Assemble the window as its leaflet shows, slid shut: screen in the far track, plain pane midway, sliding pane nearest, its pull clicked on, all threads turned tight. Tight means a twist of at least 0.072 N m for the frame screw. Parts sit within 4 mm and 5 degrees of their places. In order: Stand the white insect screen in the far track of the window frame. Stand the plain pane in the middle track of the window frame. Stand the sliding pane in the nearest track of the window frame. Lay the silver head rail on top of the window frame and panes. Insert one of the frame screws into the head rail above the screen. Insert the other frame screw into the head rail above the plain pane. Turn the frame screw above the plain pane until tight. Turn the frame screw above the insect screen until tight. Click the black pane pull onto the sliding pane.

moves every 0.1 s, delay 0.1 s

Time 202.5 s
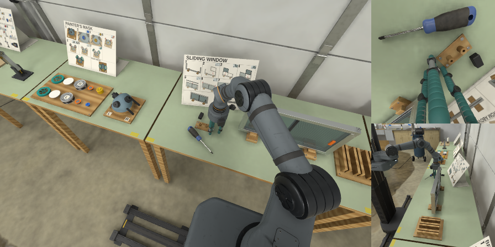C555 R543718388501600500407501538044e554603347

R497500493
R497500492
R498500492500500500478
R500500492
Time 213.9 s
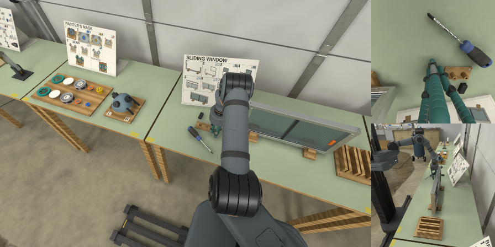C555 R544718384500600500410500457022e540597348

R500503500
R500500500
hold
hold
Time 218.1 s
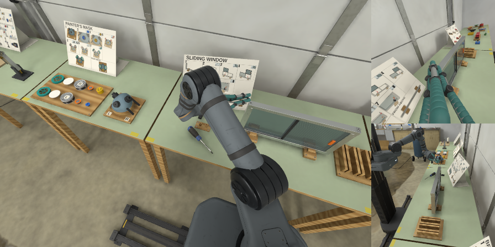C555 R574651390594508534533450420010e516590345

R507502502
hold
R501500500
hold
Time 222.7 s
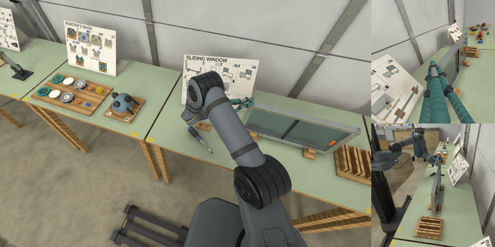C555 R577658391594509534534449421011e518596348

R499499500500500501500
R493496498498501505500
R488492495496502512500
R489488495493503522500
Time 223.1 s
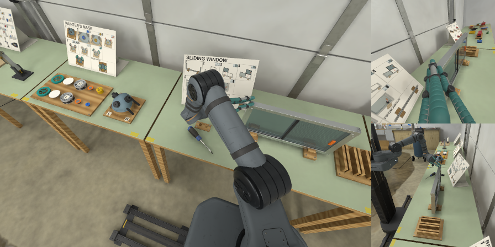C555 R576657390593512533535449421019e517593347

R495486496490505531500
R504486499488506535500
R509488503489505536500
R512489505490505537500
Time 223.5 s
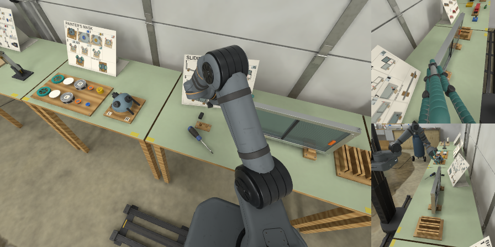C555 R574652389582553523550456425019e528567337

R512489505491505537500
R512495506492504537500
R511503506493504536500
R506511504494504533500
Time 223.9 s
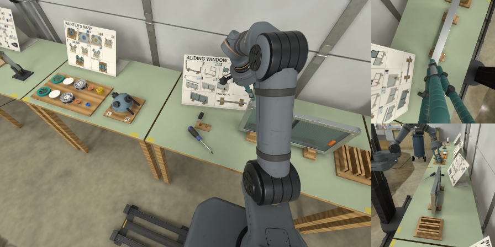C555 R579648391536593506563480425019e557558332

R500514502495503528500
R498513500497502519500
R498510500499501510500
R499506500500500504500
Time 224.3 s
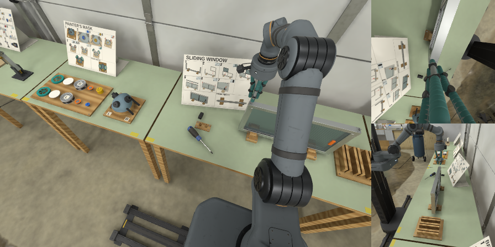C555 R579653391504600499564497423019e568563335

R500503500
hold
hold
hold
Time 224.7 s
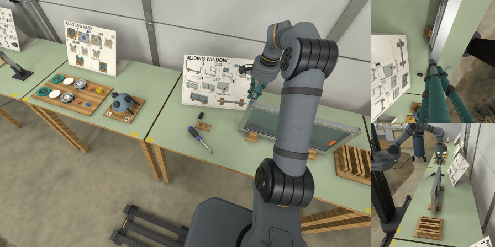C555 R579655392500600499564499423019e570564336

hold
hold
R500500500500476500500
R500500500500452500500
R500500499499445500500
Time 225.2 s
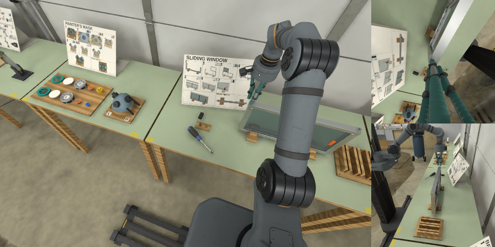C555 R579655392500600500587500451019e571563336

R500500500499444500500
R500500500500444500500
R500500500500444500500
R500500500499444500500
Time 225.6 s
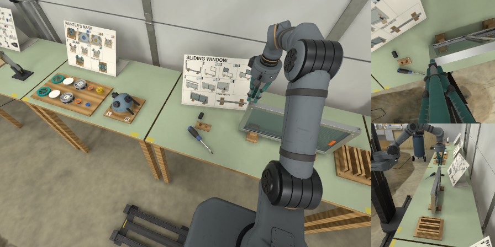C555 R579655391501600500597500523019e572564335

R500500500499444500500
R500500500499444500500
R500500500499444500500
R500500500500444500500
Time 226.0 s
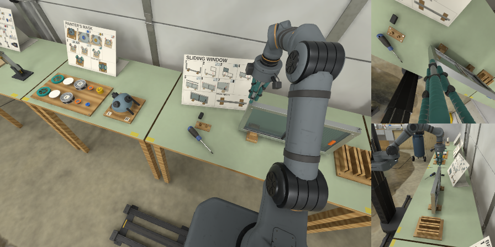C555 R579655391500600499545500589019e573565335

R500500500500444500500
R500500500499444500500
R500500500499448500500
R500501500500468500500
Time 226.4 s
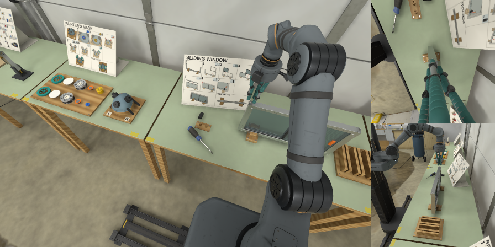C555 R579655391500600499463501593019e575565335

hold
R500500500500499500500
hold
hold
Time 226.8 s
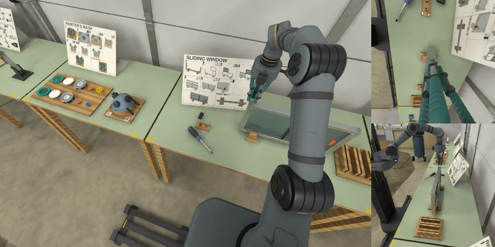C555 R579655392500600499446501584019e575566335

hold
R500501499
R500504499
R500505500
R500505500
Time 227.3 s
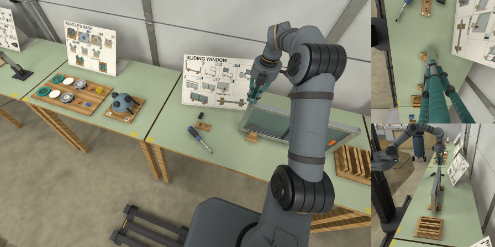C555 R579655391500600500446501584019e575566335

R500505500
R500505500
R499505500501500501500
R499505500
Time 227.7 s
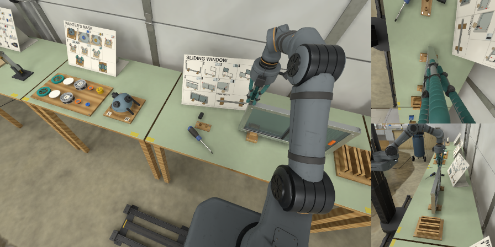C555 R579658391500600499446501584019e575566335

R500504500500500500500
R501504500
R500503500
R500500500
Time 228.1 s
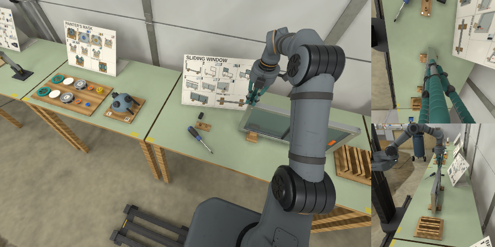C555 R578659391500600500446500584019e575567335

hold
hold
hold
hold
hold
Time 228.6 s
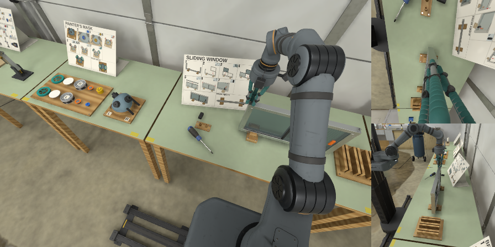C555 R578659391500600500446500584019e575567335

R501500500500504500481
R501501500500511500500
R500501500500529500500
R499500500500547500500
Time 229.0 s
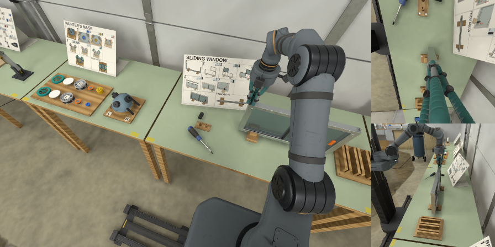C555 R579660391500600500458500591010e575567335

R499500498500555501500
R499500498500556501500
R499499498500557501500
R499499498500557501500
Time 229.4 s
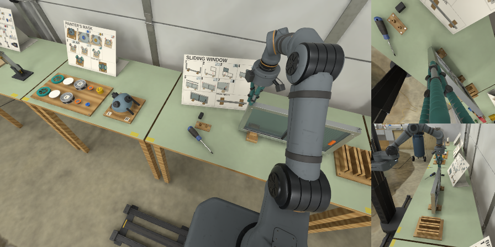C555 R579660392500600500538500592008e574566335

R499499498500556501500
R499499498500557501500
R499499498500557501500
R499499498500557501500
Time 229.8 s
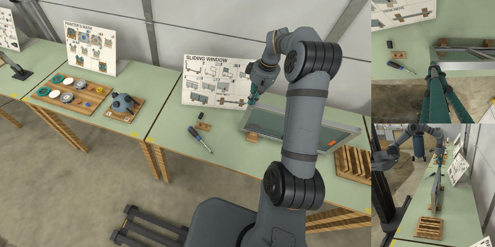C555 R579660391500600500595500531007e573565336

R500499498500557501500
R500499498500557501500
R499499498500556501500
R499499498500556501500
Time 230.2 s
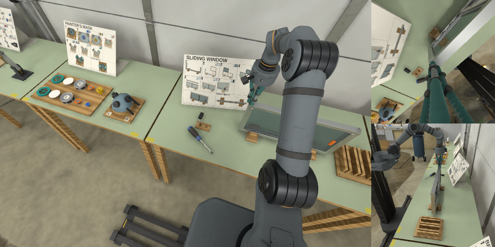C555 R579660391500600500585500448007e571565336

R500499498500557500500
R500499498500557500500
R500499498500557500500
R500499498501557500500
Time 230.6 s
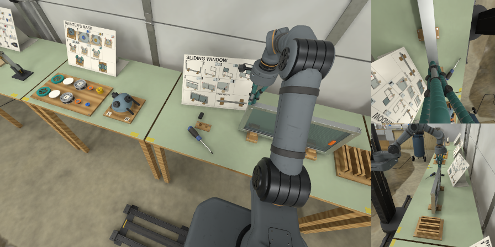C555 R579660391500600500517500401007e570565337

R500499498500557500500
R500499498500557500500
R500499498500557501500
R500499498500557501500
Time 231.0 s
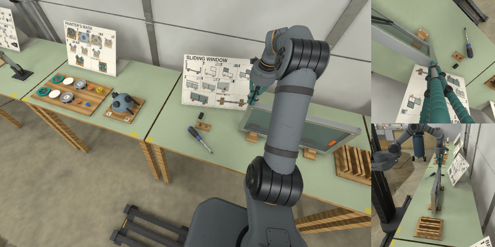C555 R579660391500600500428500431007e567565337

R500499498500557500500
R500499498500553500500
R500499498500533500500
hold
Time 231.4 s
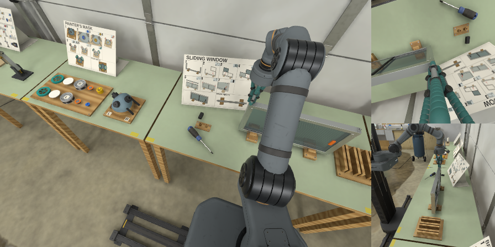C555 R579660391499600500400499492007e566565337

R500499498500502500500
hold
R500499499
hold
hold
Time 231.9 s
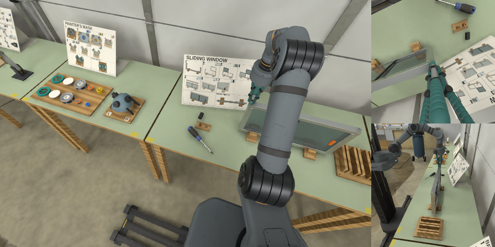C555 R579660392500600500400500496007e565566338

hold
R500500500
hold
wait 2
R500500499500496500510
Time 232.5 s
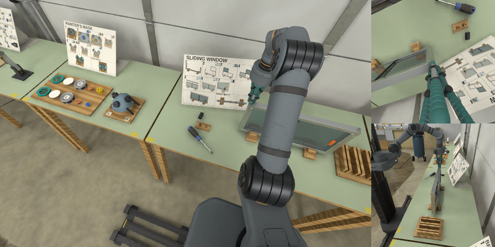C555 R579660392499600500400499496007e565566338

R500499499500475500506
R500499498500453499500
R500500499500444499500
R500500500500442500500
